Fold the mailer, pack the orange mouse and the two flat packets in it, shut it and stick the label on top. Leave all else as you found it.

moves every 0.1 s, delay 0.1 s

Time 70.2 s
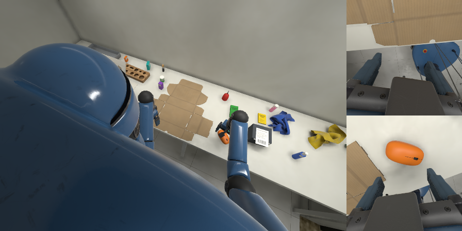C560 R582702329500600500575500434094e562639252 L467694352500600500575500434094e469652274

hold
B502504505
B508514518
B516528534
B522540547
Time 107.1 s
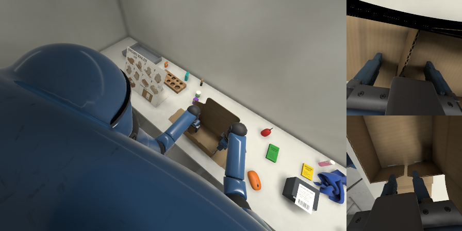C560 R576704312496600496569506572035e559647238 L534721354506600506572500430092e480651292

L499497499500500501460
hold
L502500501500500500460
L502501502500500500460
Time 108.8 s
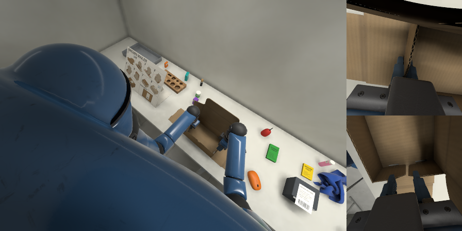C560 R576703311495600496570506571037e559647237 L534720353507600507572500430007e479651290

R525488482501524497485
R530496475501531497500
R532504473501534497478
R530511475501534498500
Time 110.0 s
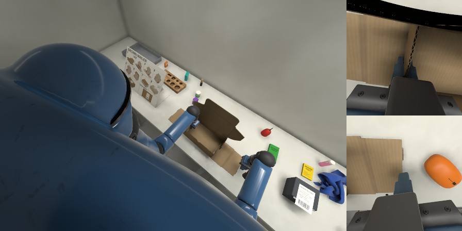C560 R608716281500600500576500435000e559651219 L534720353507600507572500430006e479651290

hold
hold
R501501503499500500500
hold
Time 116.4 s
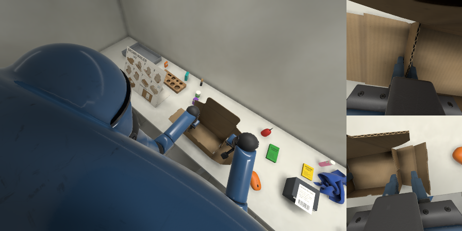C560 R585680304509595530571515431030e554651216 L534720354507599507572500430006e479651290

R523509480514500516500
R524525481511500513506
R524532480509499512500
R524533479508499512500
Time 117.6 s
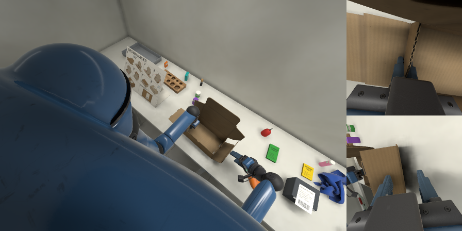C560 R588701301471572563554567449054e550652207 L534720354507599507572500430006e479651290

R471497530
R477502525500500500503
R480504523500500500503
R482504521500500500503
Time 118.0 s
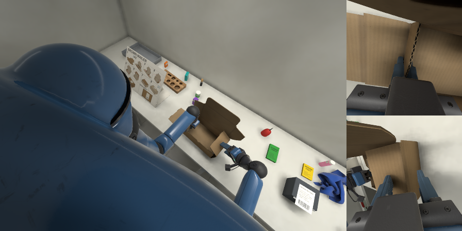C560 R577700311472572564553567448054e550652207 L534720353507599507572500430006e479651289

R489502514500500500503
hold
hold
hold
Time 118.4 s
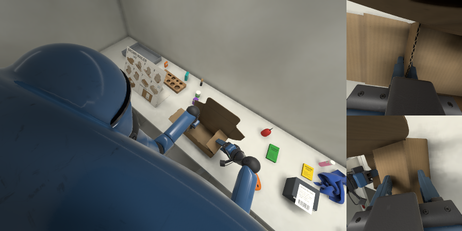C560 R573701315472571564553567449057e551652208 L534720354507599507572500430006e479651290

hold
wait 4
R501503502
hold
hold
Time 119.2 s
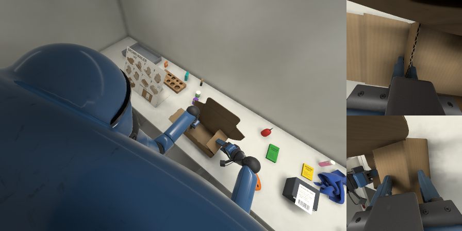C560 R573701315472571564553567449057e551652208 L534720353507599507572500430006e479651290

hold
R500507504491501488496 L499512499502500498500
R500512505482503476494 L499512499506500495500
R501513506479503471500 L499511499508500492500
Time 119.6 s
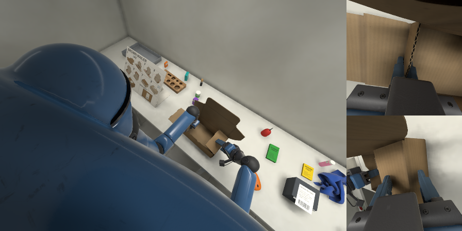C560 R573703315482580557560555442057e551652209 L534721353509599509571500430007e476651287

R502514506480503471500 L498510498509500492500
R504518504483502474500 L498510497510500491500
R506523502486501478491 L497510497509500491500
R507523500489500483500
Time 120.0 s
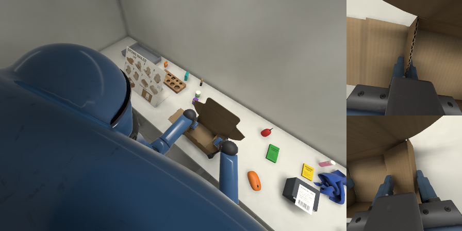C560 R574710316520592533572509431045e552651219 L534720353519596519571500430007e471652281

R508520497492500488490 L496511496503500497500
R509513494494500492485 L497511497
R508510494496500495490
R505506496497500498490
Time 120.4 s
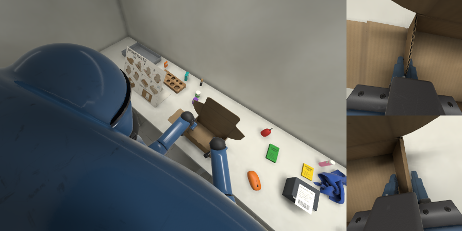C560 R577716315535591524572490431027e551651223 L534720354522595522571500430006e471652280

R504504497498501499482
R502502498 L497511497
R501501499
hold
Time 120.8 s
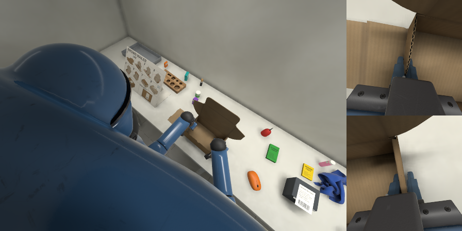C560 R577716314534591524572492431015e551651222 L534720354522595522571500430006e470652280

hold
hold
hold
hold
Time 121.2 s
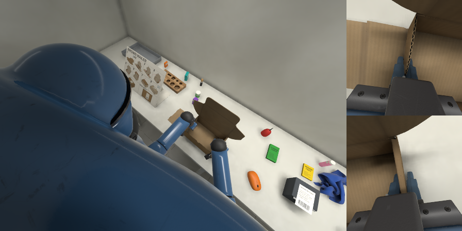C560 R578716314534591524572492431015e551651221 L534720353522595522571499430006e470652280

R501505499497500496508
R500509498498500496500
R500511498499501495500
R500514498499501494500
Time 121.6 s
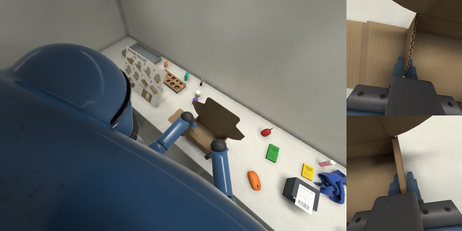C560 R577717314534591525572492431016e551651221 L534720354522595522571500430006e470652280

R500513498499500496508
R499514498499500496500
R499515499500500496500
R499516498
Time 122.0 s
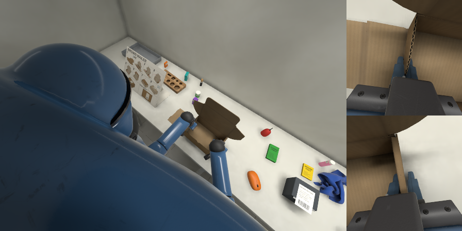C560 R578718314536590525572490431018e551651222 L534720354522595522571500430006e471652280

R499516498
R499516499
R499517499
R500517499500500496510
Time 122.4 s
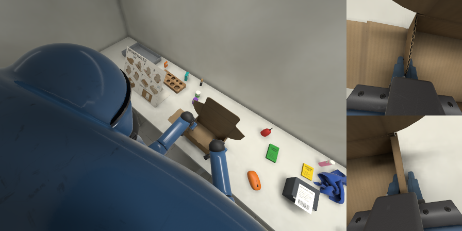C560 R578719315536590525571490431018e551651223 L534720354522595523571500430006e471652281

R500517499
R500517499
hold
hold
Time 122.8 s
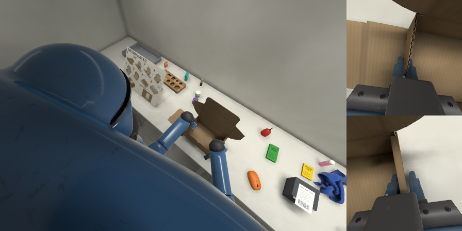C560 R578719315536590524572490431028e551651223 L534720354522595523571500430006e471652281

R500517499502501495497
R500517499502501495500
hold
R501517498501502495497
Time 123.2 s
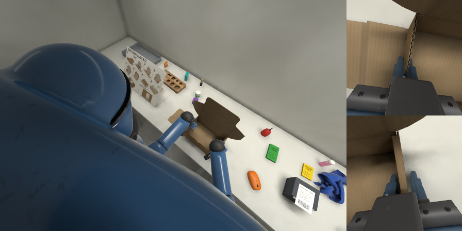C560 R577719315535590525573490432025e551651223 L534720354522595523571500430006e471652281

hold
R501516498502502495497
hold
hold
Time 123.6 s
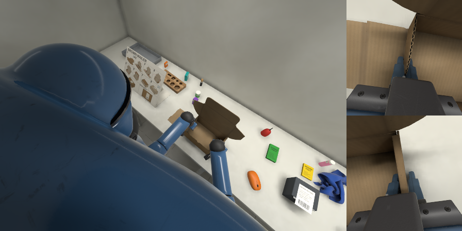C560 R577719315534591524573491432020e552651223 L534720354522595523571500430006e471652281

R501513498502502494487 L498505498501500499524
R501510498 L498496498500500500500
R501509499 L500478498496500504500
L499461500491500509513
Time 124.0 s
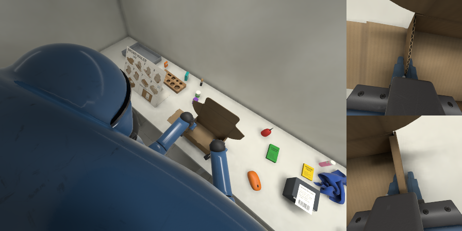C560 R577719314534591525572492431016e551651221 L533719353522595522571500430012e470652279

L492459508488500512500
R502510498500500493500 L484465517488500512484
L475479527491500509500
L467495534494500506479
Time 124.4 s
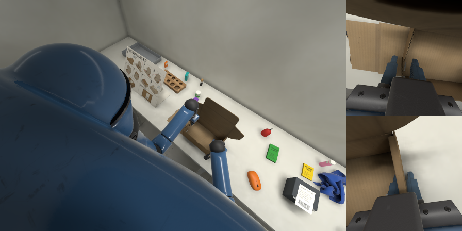C560 R577719314534591525572492431016e551651222 L529703356507599508571500430029e477651289

L464506536496500504500
L464512535497500503500
L467519533
L469526532500500501493
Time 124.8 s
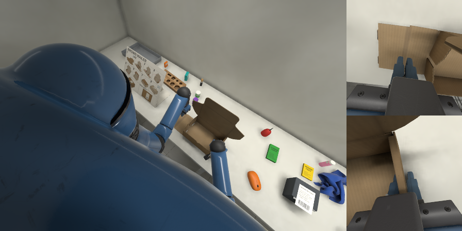C560 R577719314534591525572492431016e551651221 L514704370501600500571500430007e479649299

L470529531
L473528528
L483518517
hold
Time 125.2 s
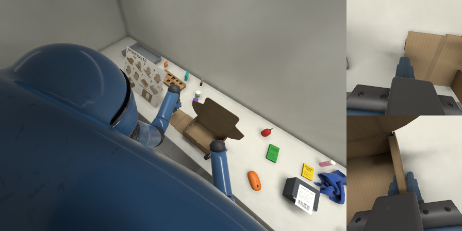C560 R577719314533591525572492431016e551651221 L501715383500600500571500430000e478647307

hold
hold
hold
hold
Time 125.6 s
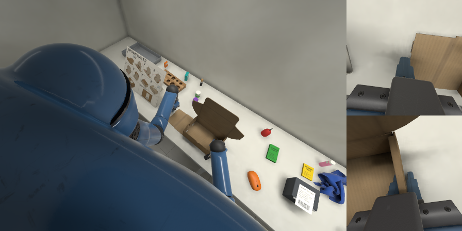C560 R577719314533591525572492431016e551651222 L500716384500600500571500430000e478646308

L500501502
hold
L500500502
hold
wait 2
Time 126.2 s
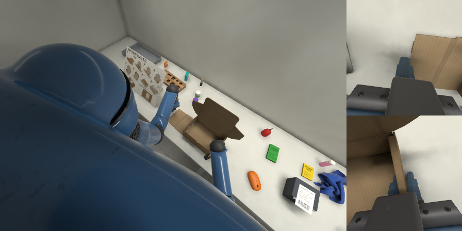C560 R577719314533591525572492431016e551651221 L500716385500600500571500430000e478646309

L497512497500498500500
L495521492500497500500
L500516490499498500500
L507505492
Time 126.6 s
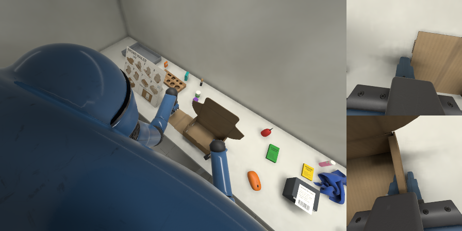C560 R577719314533591525572492431016e551651221 L499722382500600500573500432000e478647307

L507501495
hold
L505498496499500499500
L505493496
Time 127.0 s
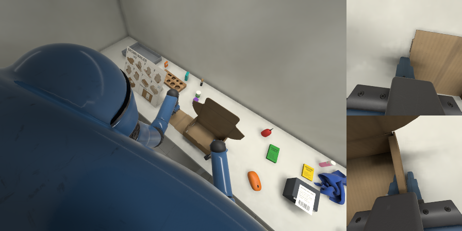C560 R578719313533591525572492431016e552651221 L500721381498600501574502432000e478647305

L506488495497500496500
L508484493495500494500
L511480491495500494500
L514479488495500495500
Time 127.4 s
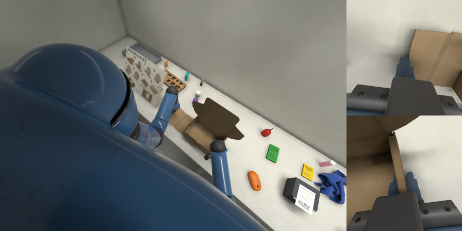C560 R577719314533591525572492431016e552651221 L501715380503600498574497433000e478648305

L517482485495500496500
L516487485495500496500
L506491495491500491500
L495495506486499485538
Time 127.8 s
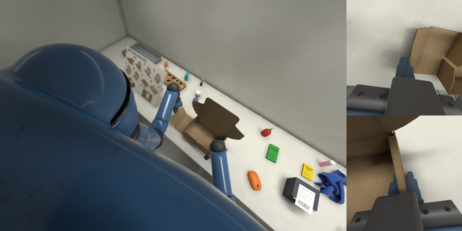C560 R577719314533591525572493431016e552651222 L506706376509599492573489433000e477648304

L489504513485490481500
L490516514485482481540
L497527507487485482540
L505531499490491484539
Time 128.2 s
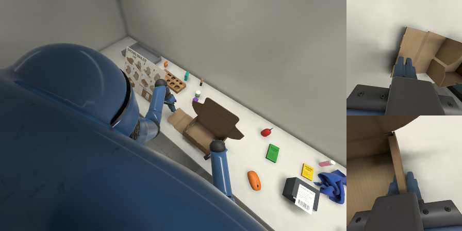C560 R577719314533591525572493431016e552651221 L502712380542587474574451454019e472643317

L512520490493496489500
L516504486498500492490
L514491485505504488500
L510483486510507483460
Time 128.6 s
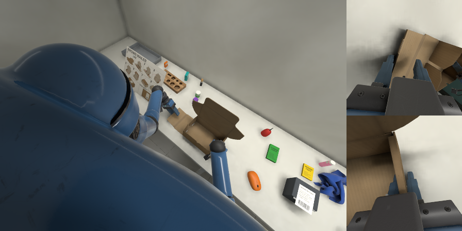C560 R577719314533591525572493431016e551651221 L508714375557578472564437456044e471644315

L509485488515505494460
L510490490518500509466
L512495488521499520500
L513497488524500526500
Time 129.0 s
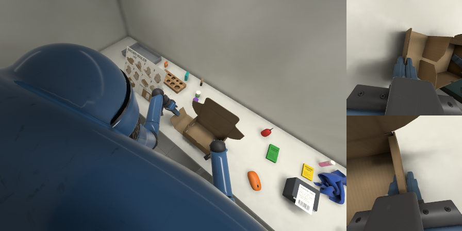C560 R577719314533591525572493431016e552651221 L511709371548587493567458439003e472650296

L514499487524500527500
L512500489522500524500
L508501493513501514500
hold
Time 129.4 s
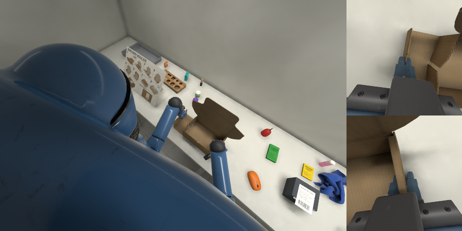C560 R577719314533591526572493431016e551651222 L515707367515596523574505432002e471652282

L501502500499500499500
hold
L501499499500500500500
L504491497503500502500
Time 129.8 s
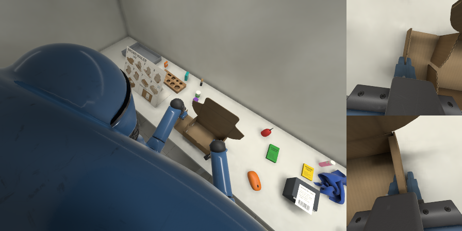C560 R577719314533591525572493431016e552651221 L516707366515596523573505432002e471652282

L507481494505500504500
L511474491504500504500
L515471487502500502500
L520473482502500502500
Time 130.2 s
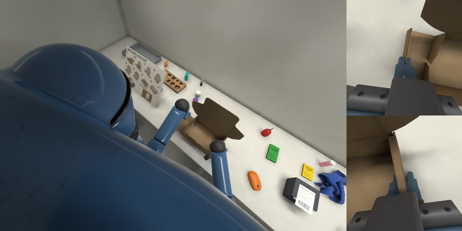C560 R577719314533591526573493432016e552651221 L519698364508595530573515433002e471652280

L525477478503500503500
L528485475503500503500
L528492476503500502516
L518498484
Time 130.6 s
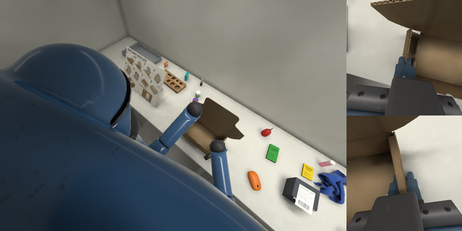C560 R577719314533591526573493432016e552651221 L530688353499593537571526435002e472652281

hold
L501504500
hold
hold
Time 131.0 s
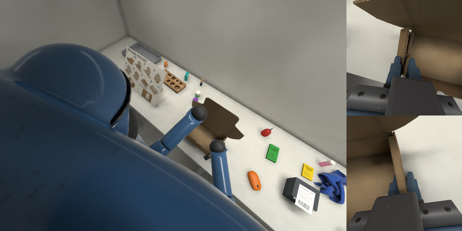C560 R577719314533591526573493432016e551651221 L532688351501593536571525435018e472652280

L500498502499500498512
L495490507495500495500
L489483512491500490500
L484485517487500486500
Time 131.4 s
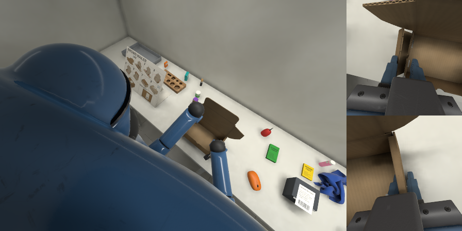C560 R577719314533591526573493432016e551651221 L529684354509595529573514433030e472652281

L480489521483500483500
L478491522482500481500
L478493522483500482504
L477508523485500485500
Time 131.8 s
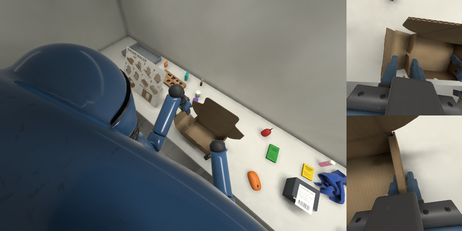C560 R577719314533591526573493432016e551651221 L520679363536593505572476434030e473651289

L477524523487501489506
L477532523488501491500
L476533523489501491504
L475532523489501491500
